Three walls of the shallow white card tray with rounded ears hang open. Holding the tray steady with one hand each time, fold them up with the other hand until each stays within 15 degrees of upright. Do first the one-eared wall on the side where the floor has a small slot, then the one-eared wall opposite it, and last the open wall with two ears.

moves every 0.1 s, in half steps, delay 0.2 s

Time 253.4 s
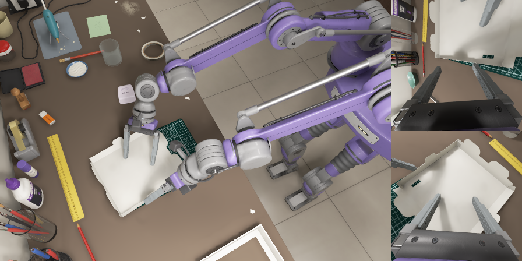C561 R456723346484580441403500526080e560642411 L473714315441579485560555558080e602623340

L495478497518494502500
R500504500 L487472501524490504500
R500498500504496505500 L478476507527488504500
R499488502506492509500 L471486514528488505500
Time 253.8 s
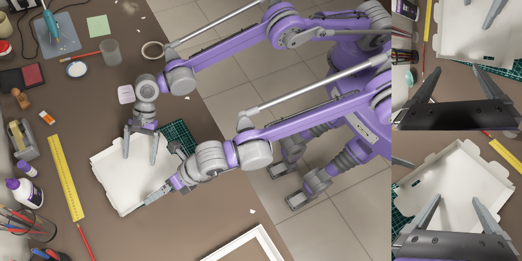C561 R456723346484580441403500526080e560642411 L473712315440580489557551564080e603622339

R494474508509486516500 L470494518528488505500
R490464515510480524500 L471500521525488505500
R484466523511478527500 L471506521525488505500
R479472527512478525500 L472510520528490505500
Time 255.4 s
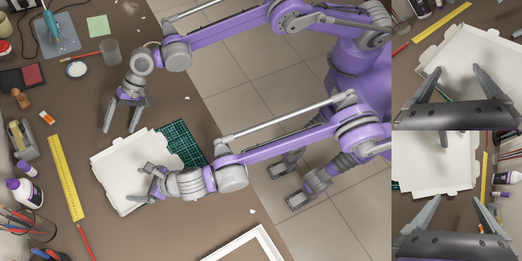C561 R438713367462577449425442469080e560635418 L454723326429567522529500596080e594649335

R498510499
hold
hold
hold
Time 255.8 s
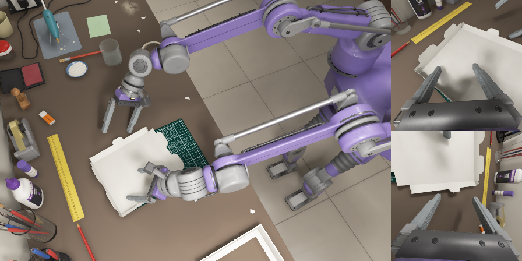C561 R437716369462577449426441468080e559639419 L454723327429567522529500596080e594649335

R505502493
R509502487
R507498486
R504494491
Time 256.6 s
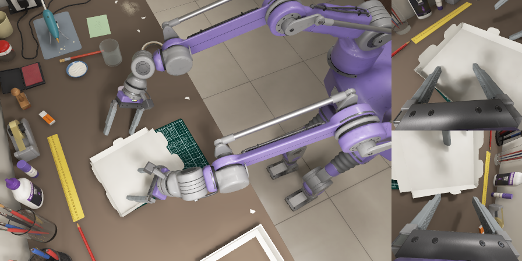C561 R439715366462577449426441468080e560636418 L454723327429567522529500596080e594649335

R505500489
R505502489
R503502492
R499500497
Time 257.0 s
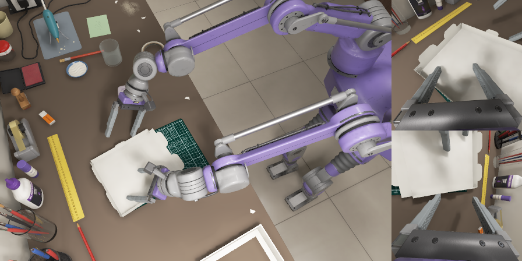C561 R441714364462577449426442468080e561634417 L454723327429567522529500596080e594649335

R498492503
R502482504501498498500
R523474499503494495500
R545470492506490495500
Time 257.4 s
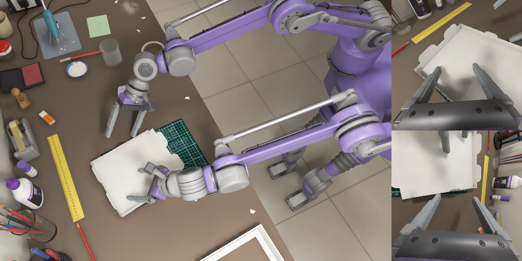C561 R441713363462577449425442468080e561633417 L454723326429567522529500596080e594649335

R560478483506490495500
R565490477505490493500
R564498474505490493500
R564502474507490493500
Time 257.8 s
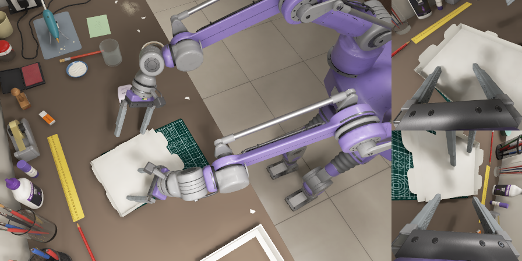C561 R452707361468580450426446461080e565624416 L454723327429567522529500596080e594649335

R564510471507490493500
R562516470505490493500
R556526471503494495500
R548534472502496497500
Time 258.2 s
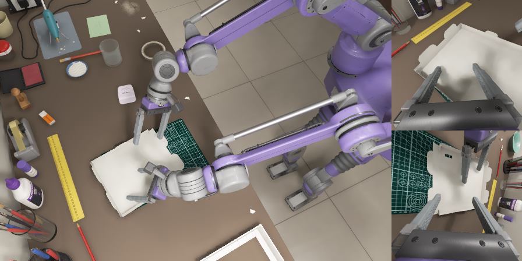C561 R468709355476584451427451452080e572615413 L454723326429567522529500596080e594649335

R528538478
R509536487
R499526494
R497516498
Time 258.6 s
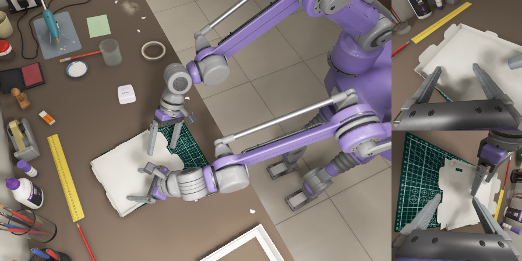C561 R475716350478585452427453450080e573615411 L454723326429567522529500596080e594649335

hold
hold
hold
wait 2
R497502501
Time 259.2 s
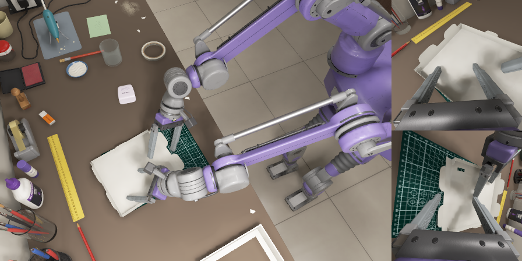C561 R474718350478585452427453450080e572616410 L454723326429567522529500596080e594649335

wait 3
R491502496
R486502493
R487498494
R489494495
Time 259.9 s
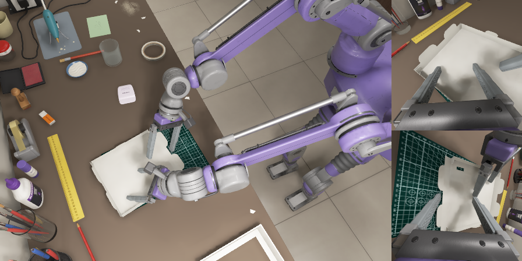C561 R473718350478585452427453450080e572617410 L454723327429567522529500596080e594649335

R490492493
R490492493
R490494493
R490496493
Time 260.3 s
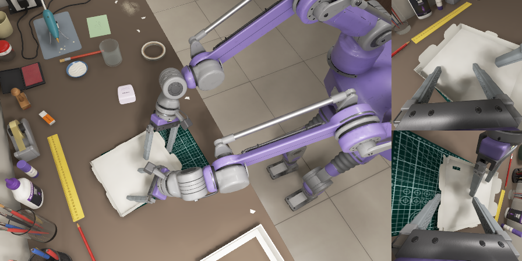C561 R471717348478585452427453450080e571618410 L454723327429567522529500596080e594649335

R490498493
R492500494
hold
R497502498
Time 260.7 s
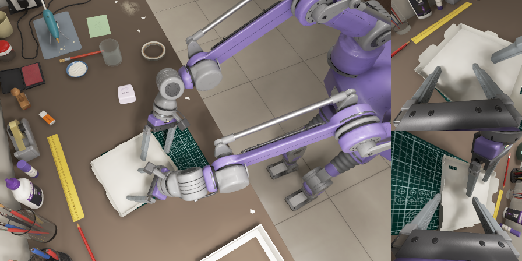C561 R470716347478585452427453450080e570619409 L454723327429567522529500596080e594649335

hold
hold
hold
R502496501
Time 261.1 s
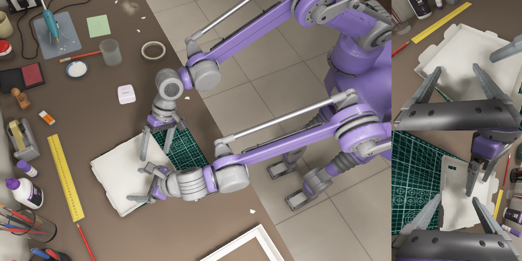C561 R469716347479585452427453450080e570620409 L454723327429567522529500596080e594649335

R507490507
R513482513
R516476519 L500506500
R517468521 L500496500
R516464526 L501480498
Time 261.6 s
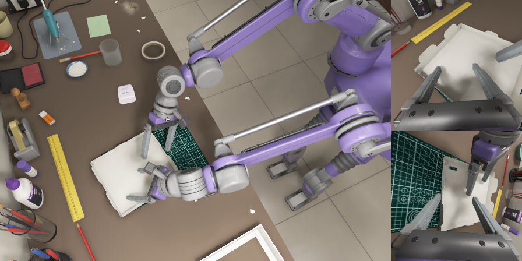C561 R471713349478585452427453450080e573615411 L454723326429567522529500596080e594649335

R515462527 L502456497
R514462529 L509438494
R511462530 L518430491
R510464528 L526426487
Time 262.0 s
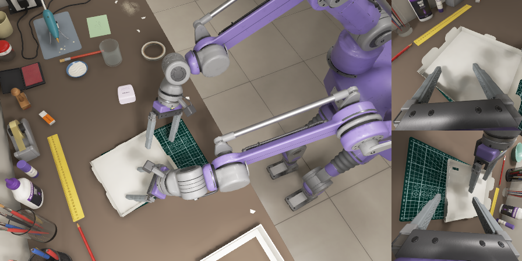C561 R474706354478585452427453450080e576609413 L454718326429567522529500596080e595645335

R507470525 L536430479
R505476521 L544438475
R503484514 L543452476
R500490507 L536468479
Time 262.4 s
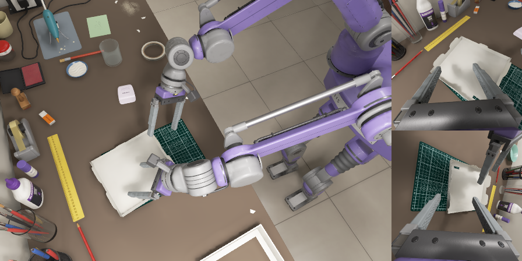C561 R476697360478585452427453450080e581603417 L461701322429567521529500596080e602626334

R501496503 L526482487
L516490491
L506496495
hold
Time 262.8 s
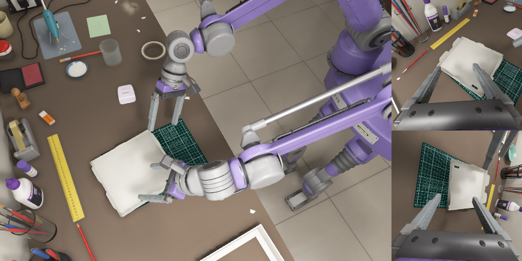C561 R477695362478585452427453450080e582602418 L468694319429567522529500596080e606618333

L500500500
hold
hold
hold
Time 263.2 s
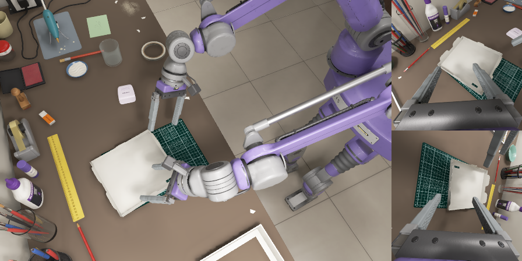C561 R477695362478585452427453450080e582602418 L469694318429567522529500596080e607618333

hold
hold
hold
hold
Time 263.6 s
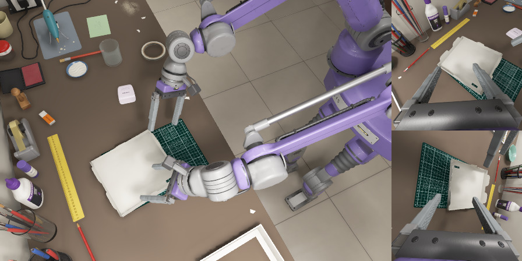C561 R477695362478585452427453450080e582602418 L469694318429567522529500596080e607618333

hold
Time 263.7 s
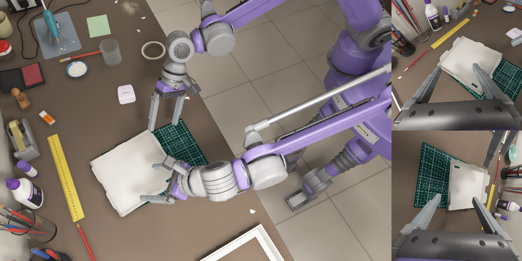C561 R477695362478585452427453450080e582602418 L469694318429567522529500596080e607618333

hold
hold
hold
hold
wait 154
done
